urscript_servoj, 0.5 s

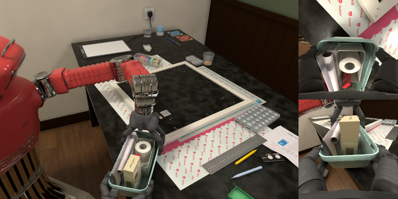R joints 79 12 -15 74 100 -94 35, 670 -28 49, -15 96 -23, 99 15 0, 110, tips 18 -62 147, 18 64 147, -18 59 147, -18 -55 147. L joints 127 28 -82 81 -79 103 65, 646 130 54, 1 -6 -100, 99 16 0, 108, tips 19 60 146, 18 -64 145, -18 -63 146, -18 59 146. Torso joints 105. Camera 892 -413 662, -32 76 -57, 92 39 1
servoj([1.3728, 0.2063, -0.2581, 1.2931, 1.7454, -1.6444, 0.6108]) # right
rq_move(32) # right
set_thumb([0.018, -0.062, 0.147]) # right
set_index([0.018, 0.064, 0.147]) # right
set_middle([-0.018, 0.059, 0.147]) # right
set_ring([-0.018, -0.055, 0.147]) # right
servoj([2.2224, 0.4896, -1.4287, 1.4148, -1.3724, 1.8001, 1.1355]) # left
rq_move(37) # left
set_thumb([0.019, 0.060, 0.146]) # left
set_index([0.018, -0.064, 0.145]) # left
set_middle([-0.018, -0.063, 0.146]) # left
set_ring([-0.018, 0.059, 0.146]) # left
set_torso([0.105])

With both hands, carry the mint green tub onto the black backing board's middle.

servoj([1.4051, 0.2040, -0.2542, 1.2869, 1.7570, -1.6535, 0.6414]) # right
rq_move(61) # right
set_thumb([0.018, -0.027, 0.147]) # right
set_index([0.018, 0.012, 0.143]) # right
set_middle([-0.018, 0.008, 0.140]) # right
set_ring([-0.018, -0.009, 0.140]) # right
servoj([2.2938, 0.4818, -1.4916, 1.3886, -1.3144, 1.7858, 1.1076]) # left
rq_move(66) # left
set_thumb([0.018, 0.028, 0.147]) # left
set_index([0.018, -0.017, 0.147]) # left
set_middle([-0.018, -0.014, 0.144]) # left
set_ring([-0.018, 0.009, 0.140]) # left
